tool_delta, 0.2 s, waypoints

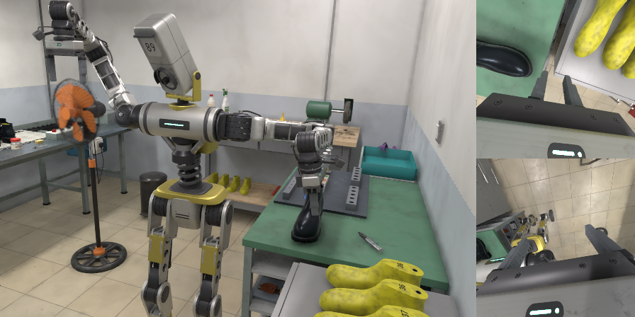R -560 108 1232, 0 100 0, -95 0 31, 110. L 249 448 1013, 19 98 -1, -22 3 -97, 30. Base. Camera 624, 1 28 96, 100 -4 0

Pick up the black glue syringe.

R500500500 L534476513510501466500 B500500500
